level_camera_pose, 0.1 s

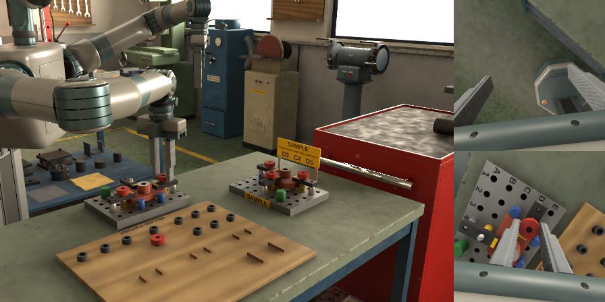R -174 457 1192, 0 100 1, 91 0 -42, 32. L -97 267 1652, 0 100 0, -2 0 -100, 128. Base. Camera 540, 0 31 95, 100 -1 0
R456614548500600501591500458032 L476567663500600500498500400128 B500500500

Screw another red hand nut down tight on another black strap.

R457614548500600501586500449023
